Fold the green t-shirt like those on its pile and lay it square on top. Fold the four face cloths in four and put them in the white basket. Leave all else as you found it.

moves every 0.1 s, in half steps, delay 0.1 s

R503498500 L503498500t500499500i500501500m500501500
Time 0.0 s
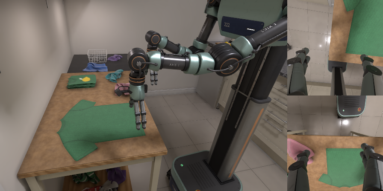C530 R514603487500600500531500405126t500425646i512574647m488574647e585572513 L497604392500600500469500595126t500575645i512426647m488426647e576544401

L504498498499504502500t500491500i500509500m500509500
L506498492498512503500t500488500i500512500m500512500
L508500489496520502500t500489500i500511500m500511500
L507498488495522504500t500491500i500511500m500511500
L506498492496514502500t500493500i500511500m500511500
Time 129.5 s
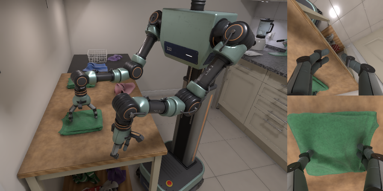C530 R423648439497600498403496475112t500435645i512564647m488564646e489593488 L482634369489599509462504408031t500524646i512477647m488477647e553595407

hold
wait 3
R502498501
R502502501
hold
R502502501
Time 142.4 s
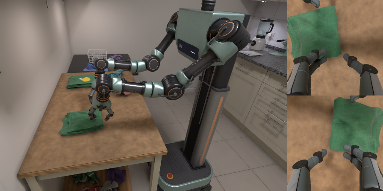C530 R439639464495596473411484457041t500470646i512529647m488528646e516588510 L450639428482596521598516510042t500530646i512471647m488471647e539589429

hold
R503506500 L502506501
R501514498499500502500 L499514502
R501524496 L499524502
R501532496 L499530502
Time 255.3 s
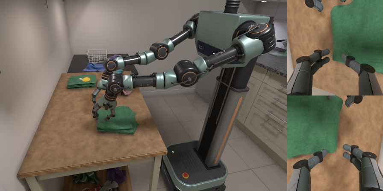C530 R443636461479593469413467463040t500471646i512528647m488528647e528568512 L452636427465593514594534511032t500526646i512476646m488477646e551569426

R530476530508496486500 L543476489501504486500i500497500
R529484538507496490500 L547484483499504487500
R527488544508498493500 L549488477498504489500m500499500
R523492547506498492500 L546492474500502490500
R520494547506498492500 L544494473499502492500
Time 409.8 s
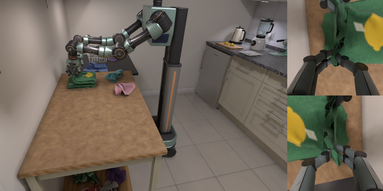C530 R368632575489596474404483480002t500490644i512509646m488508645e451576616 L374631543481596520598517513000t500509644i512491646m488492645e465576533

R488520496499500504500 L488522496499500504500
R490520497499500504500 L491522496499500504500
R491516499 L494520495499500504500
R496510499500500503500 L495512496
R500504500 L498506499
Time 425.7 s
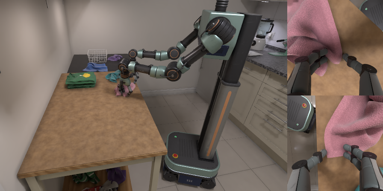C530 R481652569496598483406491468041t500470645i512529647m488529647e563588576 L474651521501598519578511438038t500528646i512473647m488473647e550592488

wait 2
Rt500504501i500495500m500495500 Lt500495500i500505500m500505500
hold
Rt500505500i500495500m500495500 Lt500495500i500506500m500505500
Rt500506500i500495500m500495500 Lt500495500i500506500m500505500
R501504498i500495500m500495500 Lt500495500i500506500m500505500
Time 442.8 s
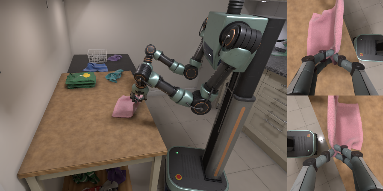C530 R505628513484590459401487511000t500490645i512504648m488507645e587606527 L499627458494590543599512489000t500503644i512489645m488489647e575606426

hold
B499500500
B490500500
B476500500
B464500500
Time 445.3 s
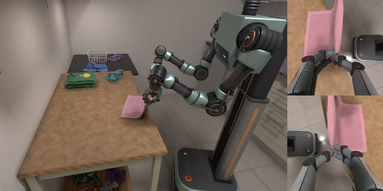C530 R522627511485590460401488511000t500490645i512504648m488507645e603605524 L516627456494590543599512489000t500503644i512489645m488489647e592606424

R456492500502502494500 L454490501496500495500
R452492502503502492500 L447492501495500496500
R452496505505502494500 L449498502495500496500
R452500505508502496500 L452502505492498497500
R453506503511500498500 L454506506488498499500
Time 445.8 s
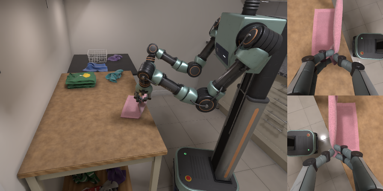C530 R510626512489592462401493511000t500490645i512504648m488507645e590600526 L503626457498592540599507488000t500503644i512489645m488489647e578601425

R455514504511500498500 L455514507487500501500
R456520505511502498500 L458520507489500502500
R458524504511502498500 L461522506489498502500
R460526503511500498500 L462524504489498502500
R463528503510500500500t500514494i500486494m500494498 L465528504489500502500
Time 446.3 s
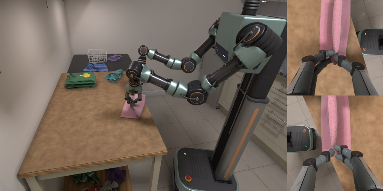C530 R497631513492596472401495512000t500490645i512504648m488507645e579593525 L490631458498596529599505489000t500503644i512490644m488489647e568594429

R465532504510502500500t500513494i500487494m500495498 L469532505489500502500
R468536504510502500500t500515493i500485493m500493497 L474536506490498503500
R470538503509500501500t500518491i500483492m500491496 L475538504492498501500
R476540502509500501500t500521489i500481490m500489495 L478540503493500502500
R479540502507500500500t500523487i500479489m500487494 L482542501493500502500
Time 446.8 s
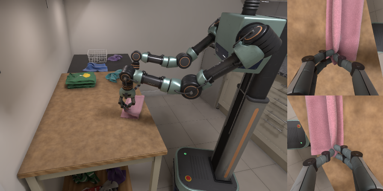C530 R487641514493598481401495511000t500490645i512504648m488506645e571585525 L482641459498598520599505489000t500503644i512490644m488489647e561587432

R486532502504500501500t500525485i500477487m500486493 L490534500
R493524502504502501500t500526484i500476486m500485492 L494522501497498500500
R500512500t500524486i500477488m500487494 L497510500
Rt500518490i500482491m500492496 L502502501499500502500
Rt500513494i500487494m500497498
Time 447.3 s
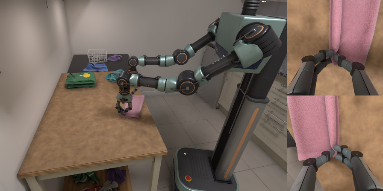C530 R483649515493599485401495512000t500491645i512504647m488505644e566580526 L478649460497599516599505489000t500503644i512490644m488489647e557583433

hold
Rt500513494
R504496501 L506496499
R507492500 L510492497
R513490499500498500500 L514490498
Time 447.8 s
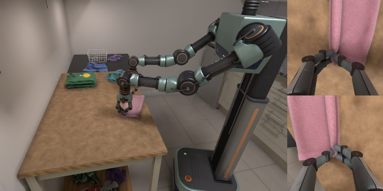C530 R483649515493599485401495512000t500491645i512504648m488506644e566580526 L478649460497599516599505489000t500503644i512490644m488489647e558584433

R517490497 L517490497
R520496497 L520496497
R521500498 L520502497
R516504499 L516504499
R511504498 L510504500
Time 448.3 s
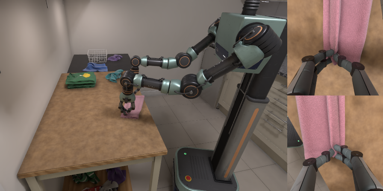C530 R487648514493599485401495511000t500490645i512504648m488506644e571585524 L482648459496599516599505489000t500503644i512490644m488489647e562588433

L507504500
hold
L503498500
hold
Rt500512494 Lt500478486m500523489
R499498502499500502500t500505497i500496497m500503500 L500498500500500503500t500489492i500507497m500514493
R497498500499500504500t500490500i500513499m500515502 L497498500t500510500i500492501m500496499
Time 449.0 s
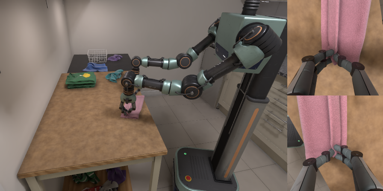C530 R488649514493599485401495511000t500490645i512504648m488506644e572586524 L483649459496599516599505489000t500503644i512490644m488489647e564589433

R497496500501500506500t500480500i500518499m500523502 L496498502500500503500t500524501i500482502m500483499
R497496500501500506500t500477501i500522500m500522502 L494496501501500506500t500528502i500479503m500479500
R494496501499500504500t500485500i500519500m500514501 L494496501501502506500t500525501i500483502m500481500
R494496501499500504500i500511500m500506500 L494496501501502506500t500511500i500492500m500491500
R496496502501500506500t500499500 L494494501499500504500t500502500i500498500m500498500
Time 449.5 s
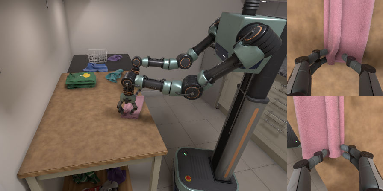C530 R486649514489598485401491511039t500470646i512525647m488528647e572587524 L481649459493598517599509488040t500529645i512472647m488472647e564589433

R497498500 L494496501499500504500
R496496499499500504500 L494494501501500506500i500501500
R493494500501500506500 L494496501501500506500m500501500
R494496501501500506500 L494496501
R494496501501500506500 L494496501501500506500
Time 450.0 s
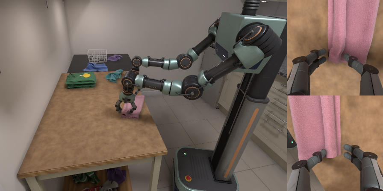C530 R484648515485598485402486511044t500469646i512530647m488530646e573587524 L479648459488598517598514488045t500531645i512470647m488470646e564590433

R494496501 L494496501
R494494501499500504500 L494496501499500504500
R493494502501500506500 L492494501501500506500
R494496501 L494494501
R496496499500500503500 L498496499500500503500
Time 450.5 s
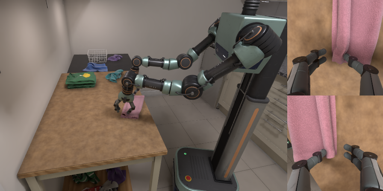C530 R481648515481597486402482511044t500469646i512530647m488530646e573587524 L477648460484597518598518488044t500531645i512470647m488470646e564589433

hold
hold
hold
R507494500 L502492501
R509488501500500503500 L502488501500500503500
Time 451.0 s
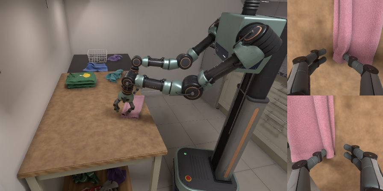C530 R481647515480597486402481511044t500469646i512530647m488530646e573587524 L476647460483597518597519488044t500531645i512470647m488470646e564590433

R507482500501502506500 L498480499501498506500
R504478501501502506500 L497478498501498506500
R494484501 L490484500
R484494501 L483496503
R485508504 L484508501
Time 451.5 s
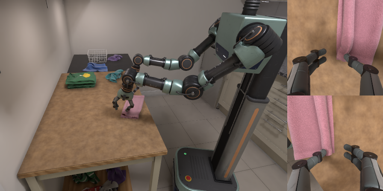C530 R480643515476596487403478512044t500469646i512530647m488530646e575589523 L474643460480596518597522489044t500531645i512470647m488470646e564590433

R493518502 L492518501
R500516500 L500516500
R503510500 L503510500
R503504500 L503506500
hold
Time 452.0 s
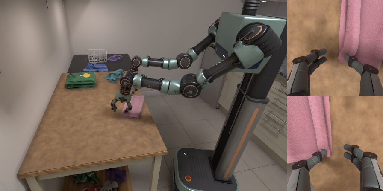C530 R478647516476596487403478512044t500469646i512530647m488530646e572586524 L472648460480596518597522489044t500531645i512470647m488470646e562588433

hold
hold
R503498500
R503500500 L503498500
R501502498 L503500500
L502502501
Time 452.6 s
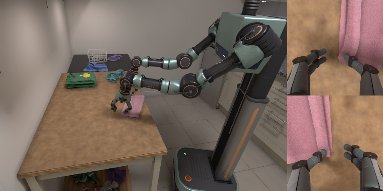C530 R478648516477596487403478512044t500469646i512530647m488530646e572586524 L472648460480596518597522489044t500531645i512470647m488470646e562587433

R501500498
L502500501
hold
L503500500
R502500501
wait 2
R503498500502500501500
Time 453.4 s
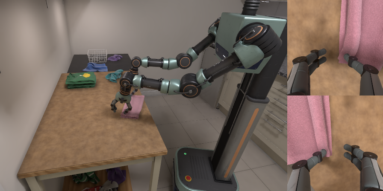C530 R478649515477596487403478512044t500469646i512530647m488530646e572586524 L472648460480596518597522489044t500531645i512470647m488470646e561587433

R500498500 L500500500
R497500500 L497500500
R492500501 L492498501
R489500502 L487498501
R486498502 L486498502
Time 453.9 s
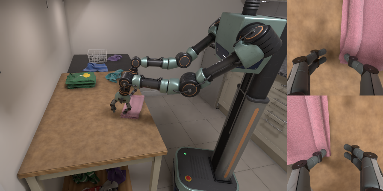C530 R477649516476596487403478511044t500469646i512530647m488530646e571585524 L470649460480596518597522489045t500531645i512470647m488470646e560586433

R486498502 L486500502
R489498502 L486498502
R486498502 L487496501
R486498502 L487496501
R486496502t500501499 L487498501
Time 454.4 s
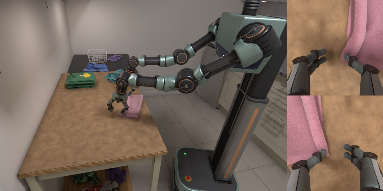C530 R473649516476596487403478511045t500468646i512530647m488530646e566580526 L466648461480596518597522489045t500532645i512470647m488470646e555581433

R489498502 L486498502t500498500
R489498502 L487498501
R490498503 L490498500
R493498502t500501500 L493500502
hold
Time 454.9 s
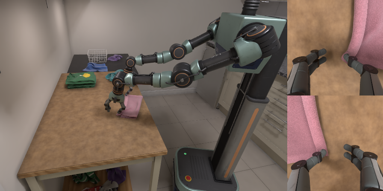C530 R468649517476596487403478511044t500469645i512530647m488530646e560572527 L462649461480596518597522489044t500530645i512470647m488470646e550574433

R503496500t500500501 L503498500
hold
hold
L506496499
Lt500500501
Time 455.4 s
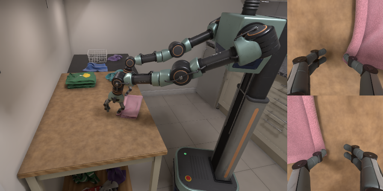C530 R468649517476596487403478511044t500469646i512530647m488530646e558568528 L461649462480596518597522489044t500530645i512470647m488470646e548571433

hold
R506490499 L506490499t500501500
R507478500 L507480498t500501500
R514466498 L512466497
R522456497498498499500 L520454500
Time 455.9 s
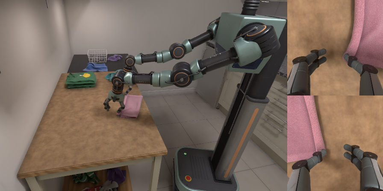C530 R468646517476596487403478511044t500469646i512530647m488530646e559571527 L461647461480596518597522489044t500531646i512470647m488470646e549573433

R529452491 L531452505500500497500
R533458485498500496500 L540458510498500496500
R539468477499500494500 L545466513498500496500
R543474472501500496500 L548476515499500494500
R540482475501500496500 L544484515
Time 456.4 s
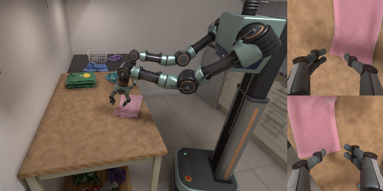C530 R476636512479597486403480511044t500469646i512530647m488530646e568582523 L471636464482597517597520489044t500531646i512470647m488470646e558583435

R533488479 L536488512500500497500
R522494487500500497500 L524494508
hold
L502498501
hold
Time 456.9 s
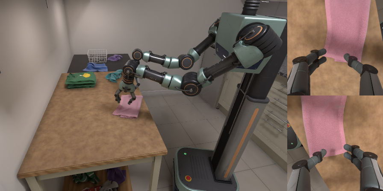C530 R482634509481597486402483511044t500469646i512530647m488530646e573586518 L477634466484597517598518489044t500531646i512470647m488470646e564588438

hold
R508506503498500499500 L506506495502502497500
R512516507496500495500 L510516490505502494500
R515530506494500491500 L512528487505500489500
R512538507491500489500 L512538487505500486500
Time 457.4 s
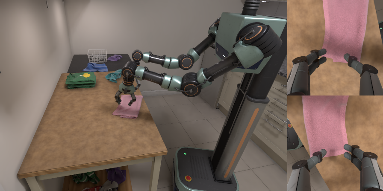C530 R484637509484597484402486511044t500469646i512530647m488530646e573586520 L478637465488597519598515489044t500531646i512470647m488470646e563588437

R509544504491500489500 L509542491507502488500
R504544501493500492500 L505544496505502489500
R501534496 L503534502
R502524494498500499500 L502522507
R504510495 L504510505
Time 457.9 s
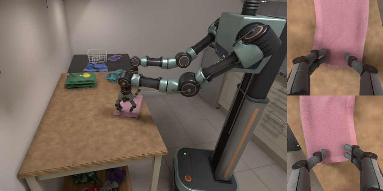C530 R485649509491597479401494512044t500469646i512530647m488530646e570584524 L480648464497597523599506488044t500531646i512470647m488470646e560585433

hold
L503498500
hold
hold
R501500498 L503500500
R501502498 L503502500
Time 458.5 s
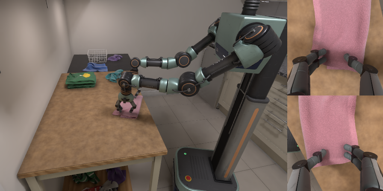C530 R485650509491597478401494512044t500469646i512530647m488530646e570584524 L480649464497597523599506488044t500531646i512470647m488470646e559585433

R501502498 L503504500
R503502500 L502504501
R503502500 L503502502
R503504500 L503502502t500500499
R501504498
